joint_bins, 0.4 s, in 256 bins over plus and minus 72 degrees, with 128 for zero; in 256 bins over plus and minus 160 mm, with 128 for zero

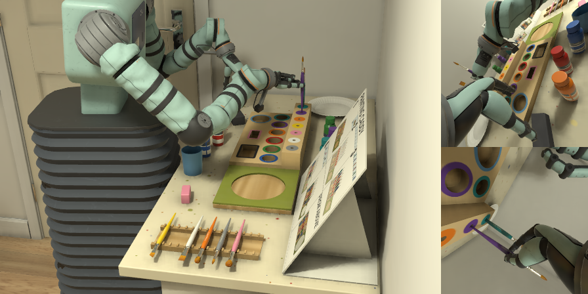R joints 46 12 -53 90 1 -37 -23, 548 119 163, 96 10 -25, -10 100 2, 0, tips 13 31 105, 13 49 105, 6 37 56. L joints 6 29 -7 138 76 -111 33, 351 187 120, 0 0 -100, -77 63 0, 80, tips 12 7 104, 18 -85 105, 3 -85 105. Torso joints 268. Base. Camera 425 -1572 780, -7 90 -44, 100 6 -3

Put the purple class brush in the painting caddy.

124 126 128 123 120 135 128 0 128 128 128 128 128 128 128 128 128 128 128 128 128 128 128 128 251 128 128 128 128 128 128 128 128 128 128 128 128 128
